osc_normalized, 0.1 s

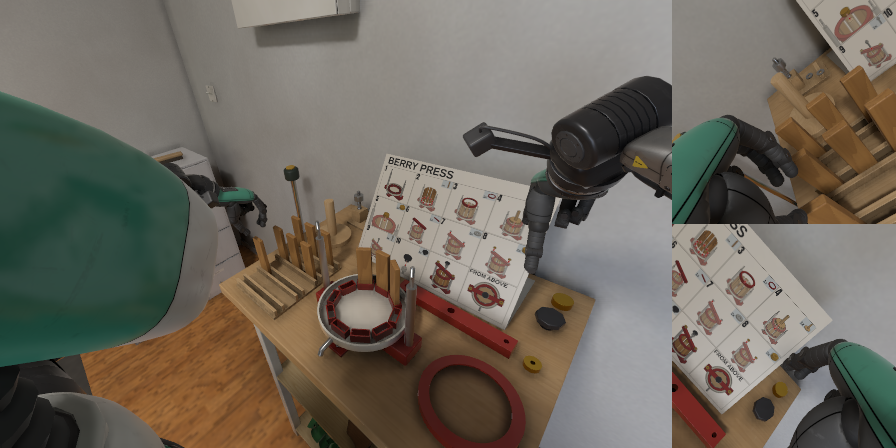R 559 -262 293, 0 0 -100, 100 -1 0, 96, tips 15 -12 123, 23 106 124, 6 106 125, -10 40 66, -21 39 60. L 576 328 168, 14 -3 -99, -95 28 -14, 27, tips 15 -26 124, 24 -68 126, 6 -68 125, -10 -40 66, -21 -39 60. Base. Camera 119 -205 580, 71 44 -54, 47 -88 -10

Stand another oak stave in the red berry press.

[0.000, 0.000, 0.000, 0.000, 0.000, 0.000, -1.00, 0.000, 0.000, 0.000, 0.000, 0.000, 0.000, 0.000, 0.000, 0.000, 0.000, 0.000, 0.000, 0.000, 0.000, 0.000, 0.004, 0.003, -0.049, 0.000, 0.000, 0.000, 0.43, 0.000, 0.000, 0.000, 0.000, 0.000, 0.000, 0.000, 0.000, 0.000, 0.000, 0.000, 0.000, 0.000, 0.000, 0.000, 0.000, 0.000, 0.000]
